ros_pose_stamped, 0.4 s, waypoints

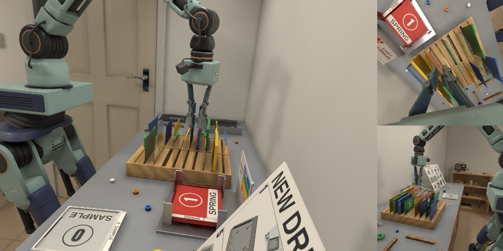R 571 -64 987, -1 10 -100, -96 29 4, 17. Base. Camera 628 -742 1178, -11 95 -29, 99 14 7
pose: {position: {x: 0.5714, y: -0.0637, z: 0.9869}, orientation: {x: -0.595, y: 0.802, z: 0.041, w: 0.026}}
gripper: {position: 0.0170}
base: {forward: 0.0000, left: 0.0000, turn_left: 0.000}

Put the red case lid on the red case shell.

pose: {position: {x: 0.5745, y: -0.0549, z: 0.9807}, orientation: {x: -0.713, y: 0.701, z: 0.002, w: 0.000}}
base: {forward: 0.0000, left: -0.0001, turn_left: 0.000}
